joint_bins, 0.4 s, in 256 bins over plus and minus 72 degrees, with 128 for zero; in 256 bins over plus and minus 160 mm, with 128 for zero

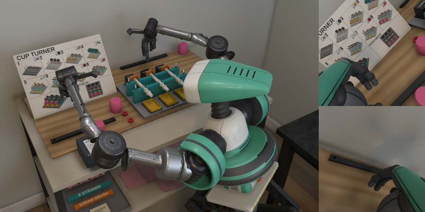R joints 137 36 -114 56 -94 83 -116, 716 -348 127, -7 10 -99, 68 -72 -11, 56, tips 15 11 124, 24 82 126, 6 83 125, -10 40 66, -21 39 60. L joints 136 43 -95 70 110 -73 -9, 667 204 191, 0 0 -100, -80 60 0, 31, tips 15 -24 125, 24 -70 126, 7 -70 126, -10 -40 66, -21 -39 60. Torso joints 109. Base. Camera -291 976 1064, 46 -65 -61, -82 -57 -1

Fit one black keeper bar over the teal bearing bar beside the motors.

113 128 135 95 132 100 77 149 128 128 128 128 128 128 128 128 128 128 128 128 128 128 128 128 128 128 128 128 128 128 85 128 128 128 128 128 128 128 128 128 128 128 128 128 128 128 128 128 128 128
